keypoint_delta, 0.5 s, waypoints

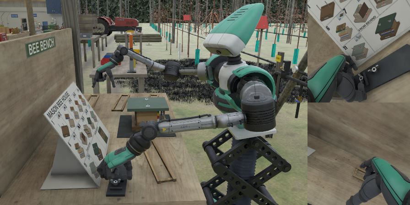R -277 375 1482, 1 97 -25, -100 0 -3, 69, tips 15 -11 123, 15 102 125, 6 43 75, -10 40 66, -21 39 60. L -127 527 799, -8 100 0, 100 8 5, 23, tips 17 -20 107, 16 -74 108, 6 -44 74, -10 -40 66, -21 -39 60. Base. Camera 547, 0 30 95, 100 0 0

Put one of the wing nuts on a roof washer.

R502500500492501500501499501t500500500i500502500m500500500r500500500l500500500 L500514500504500500496500500t500500500i500500500m500500500r500499499l500499500 B501500500
